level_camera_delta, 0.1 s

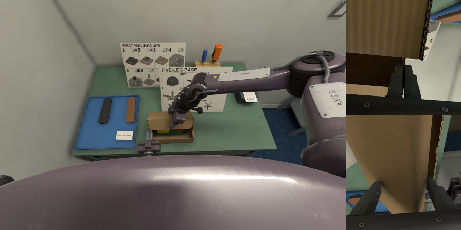R -9 649 307, -38 93 -2, 3 -1 -100, 71. L -125 702 267, -6 10 99, -100 2 -6, 2. Base. Camera 1632, 0 89 46, 100 0 0

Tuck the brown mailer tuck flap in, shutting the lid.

R502505500498500500499 L501499500502500500520 B500500500
